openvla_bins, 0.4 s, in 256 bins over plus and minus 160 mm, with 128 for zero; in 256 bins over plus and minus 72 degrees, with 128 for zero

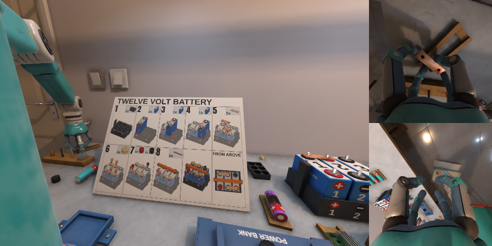R 457 42 -167, 0 97 24, -99 4 -15, 31, tips 0 -23 124, 22 0 123, 0 22 123, -22 0 123. L -506 121 598, 0 97 25, 68 -18 71, 22, tips 0 17 123, 42 0 123, 0 -18 124, -42 0 123. Base. Head 46 14. Camera 283, 0 -97 -25

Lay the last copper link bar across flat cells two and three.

128 128 128 128 128 128 62 128 128 128 128 128 128 128 128 128 128 128 128 128 128 128 128 128 128 2 128 120 125 118 128 127 128 139 124 138 128 127 128 128 128 128 128
